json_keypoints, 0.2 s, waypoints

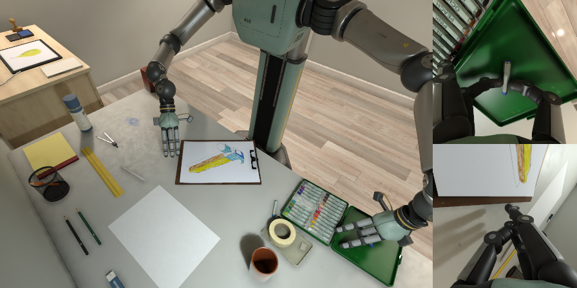R 628 4 41, 41 50 -76, 36 68 64, 0, tips 0 26 136, 23 9 155, 0 33 155, -23 9 155. L 420 695 7, 9 -16 -98, -73 66 -18, 7, tips 0 14 128, 23 -91 138, 0 -10 131, -23 -92 138. Camera 941 553 722, -49 -48 -73, -70 72 0
{"right": {"points": [578.4, -56.2, 132.6, 624.0, -3.2, 34.6, 631.2, 10.5, 47.4], "thumb": [0.0, 25.6, 136.0], "index": [23.0, 9.1, 155.5], "middle": [0.0, 32.7, 155.4], "ring": [-23.0, 9.1, 155.5]}, "left": {"points": [409.1, 715.0, 124.5, 410.3, 704.2, 4.3, 429.6, 686.5, 9.0], "thumb": [0.0, 14.5, 127.8], "index": [23.0, -91.4, 138.4], "middle": [0.0, -9.9, 130.7], "ring": [-23.0, -91.7, 138.2]}}

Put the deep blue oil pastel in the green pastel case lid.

{"right": {"points": [578.4, -56.3, 132.6, 624.0, -3.3, 34.6, 631.2, 10.4, 47.4], "thumb": [0.0, 31.5, 130.3], "index": [23.0, 8.6, 155.1], "middle": [0.0, 19.1, 154.6], "ring": [-23.0, 8.6, 155.1]}, "left": {"points": [410.2, 714.2, 124.4, 404.2, 709.7, 2.6, 436.1, 680.5, 10.0], "thumb": [0.0, 25.5, 128.8], "index": [23.0, -96.5, 134.4], "middle": [0.0, -21.9, 130.6], "ring": [-23.0, -96.7, 134.2]}}
